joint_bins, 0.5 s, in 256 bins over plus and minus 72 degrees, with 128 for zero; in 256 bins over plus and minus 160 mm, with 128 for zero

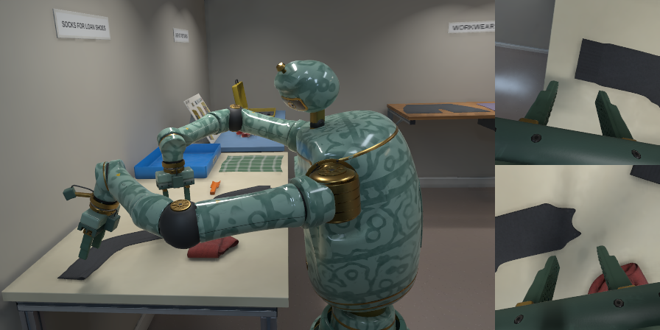R joints 120 29 -104 92 -107 99 -88, 561 -132 90, -1 0 -100, -89 -46 1, 52. L joints 100 24 -77 72 95 -97 72, 714 153 92, 40 -2 -91, -7 -100 -1, 51. Torso joints 190. Base. Camera 210 1065 566, 10 -96 -27, -99 -9 -4

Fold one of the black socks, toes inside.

128 128 128 127 128 128 128 120 128 128 128 127 128 128 127 119 128 133 128 128
